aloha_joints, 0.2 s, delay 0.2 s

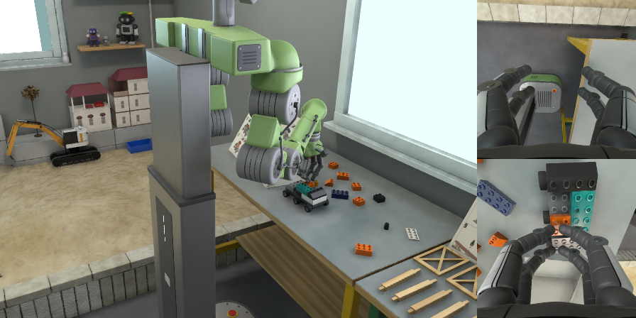R joints -34 -29 86 54 123 144 -24, 394 16 93, 0 0 -100, -100 -2 0, 4, tips 18 -9 146, 18 11 148, -18 10 147, -18 -9 147. L joints 80 -21 76 53 127 138 -132, 147 593 59, 0 0 -100, 100 2 0, 72, tips 18 44 147, 18 -44 146, -18 -43 147, -18 43 147. Torso joints 689. Base. Camera -559 -1125 798, 46 79 -40, 87 -49 2
[1.404, -0.362, 1.326, 0.924, 2.221, 2.416, -2.311, 0.57, 0.018, 0.044, 0.147, 0.018, -0.044, 0.146, -0.018, -0.043, 0.147, -0.018, 0.043, 0.147, -0.594, -0.503, 1.503, 0.945, 2.145, 2.519, -0.426, 0.04, 0.018, -0.009, 0.146, 0.018, 0.011, 0.148, -0.018, 0.010, 0.147, -0.018, -0.009, 0.147, 0.689, 0.000, 0.000, 0.000]

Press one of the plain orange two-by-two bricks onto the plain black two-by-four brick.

[1.404, -0.362, 1.325, 0.924, 2.221, 2.416, -2.310, 0.57, 0.018, 0.044, 0.147, 0.018, -0.044, 0.146, -0.018, -0.044, 0.147, -0.018, 0.044, 0.147, -0.593, -0.510, 1.533, 0.932, 2.126, 2.546, -0.442, 0.06, 0.018, -0.009, 0.147, 0.018, 0.012, 0.148, -0.018, 0.010, 0.147, -0.018, -0.010, 0.147, 0.689, 0.000, 0.000, 0.000]
